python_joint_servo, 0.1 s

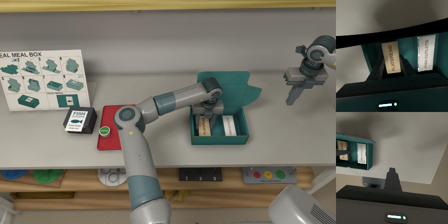R joints 127 40 -113 93 -63 91 -132, 609 -263 227, 0 0 -100, 0 -100 0, 0. L joints 90 22 -86 93 -90 94 -109, 625 62 31, 0 0 -100, 0 -100 0, 54. Torso joints 611. Base. Camera -7 218 972, 61 1 -80, 0 -100 -1
right.servo_j([2.216, 0.695, -1.964, 1.622, -1.096, 1.597, -2.304])
right.gripper.move(0.000)
left.servo_j([1.569, 0.383, -1.496, 1.622, -1.573, 1.643, -1.904])
left.gripper.move(0.054)
torso.move(0.611)
base.move(0.000, 0.000, 0.000)

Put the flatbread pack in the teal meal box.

left.servo_j([1.560, 0.381, -1.501, 1.619, -1.582, 1.635, -1.906])
left.gripper.move(0.052)
